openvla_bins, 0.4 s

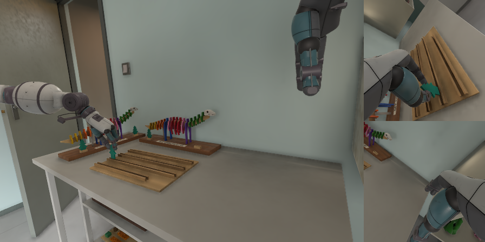R 234 -69 352, 6 98 18, 51 -19 84, 119, tips 21 -14 152, 30 130 154, 6 130 155. L -322 116 876, 23 86 46, -89 0 46, 7, tips 22 -38 153, 24 -76 155, 9 -54 86. Base. Camera 338, -6 -98 -18

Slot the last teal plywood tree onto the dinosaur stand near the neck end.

128 128 128 128 128 128 255 128 128 128 128 128 128 128 128 128 185 105 136 129 132 128 0 128 128 128 128 128 128 128 128 124 128 128 128
